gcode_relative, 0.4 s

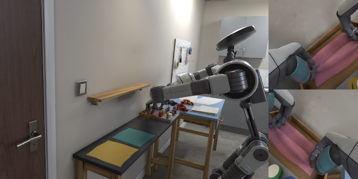R 725 -457 842, -9 -1 -100, 98 16 -9, 0, tips 22 54 151, 31 69 154, 6 67 153. L 737 -259 840, -9 1 -100, -98 18 9, 0, tips 24 -55 151, 30 -73 153, 7 -62 154. Base. Camera 51 1520 1437, 44 -88 -19, -89 -46 6

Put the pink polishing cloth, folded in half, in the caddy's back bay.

T1 G91 G1 X-0.3 Y0.3 Z-1.8
T1 M100 (thumb) -0.1 -2.9 1.5
T1 M100 (index) 0.2 2.7 1.0
T1 M100 (middle) 0.0 1.9 0.9
T2 G91 G1 X0.0 Y0.1 Z-2.1
T2 M100 (thumb) -0.8 3.6 1.8
T2 M100 (index) 0.2 -1.3 0.5
T2 M100 (middle) -0.2 -2.7 0.7
